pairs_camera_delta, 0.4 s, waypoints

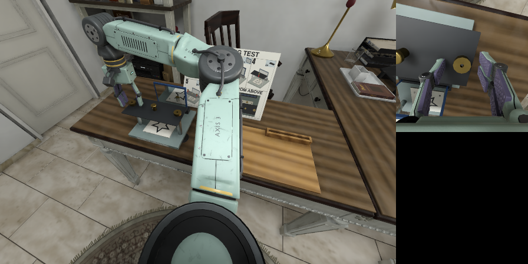R -269 -126 599, 0 66 75, -99 -9 8, 58. Base. Camera 519, 0 -66 -75

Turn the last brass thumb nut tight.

position x=+4 y=-19 z=-32 grip=+22 | base forward=+0 left=+0 turn_left=+0.0
